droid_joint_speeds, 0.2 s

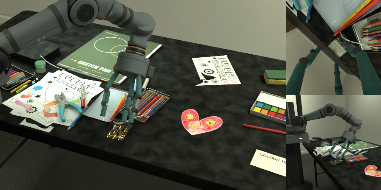R joints -46 -6 65 61 -59 107 25, 476 298 56, 2 -66 -75, -2 75 -66, 90. Torso joints 657. Base. Camera 895 -690 873, -27 78 -56, 94 35 3

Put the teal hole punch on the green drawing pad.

[0.00, 0.00, -0.02, 0.01, 0.00, 0.01, -0.01, 0.30, 0.000, 0.000, 0.000, 0.00]
